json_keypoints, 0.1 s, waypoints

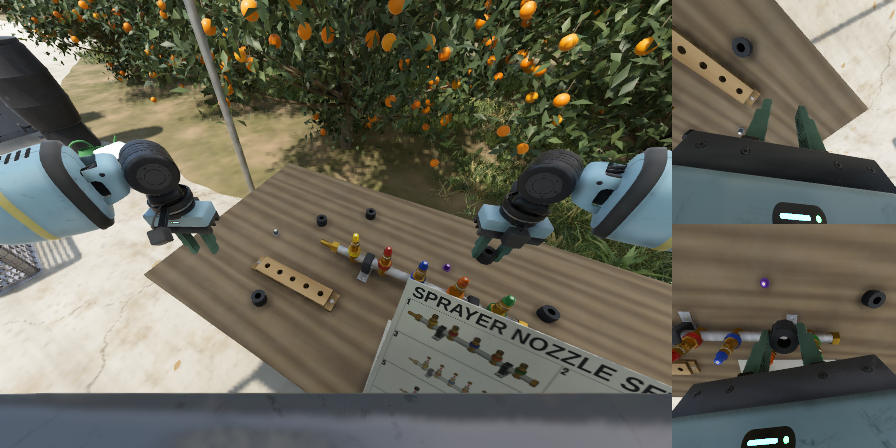R 456 -344 156, 0 0 -100, -25 -97 0, 34. L 466 300 167, 0 0 -100, 1 100 0, 34. Base. Camera 150 0 572, 69 0 -72, 0 -100 0
{"right": {"points": [456.2, -344.0, 276.3, 462.9, -318.1, 156.3, 449.7, -370.2, 156.4]}, "left": {"points": [466.1, 299.9, 287.1, 466.0, 327.1, 167.2, 465.5, 273.3, 167.0]}, "base": [0.0, 0.0, 0.000]}

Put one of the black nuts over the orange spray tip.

{"right": {"points": [416.1, -300.3, 293.6, 412.7, -278.4, 173.6, 419.7, -321.6, 173.5]}, "left": {"points": [465.1, 299.3, 288.3, 466.5, 326.5, 168.3, 465.5, 272.7, 168.2]}, "base": [0.0, -0.1, 0.000]}
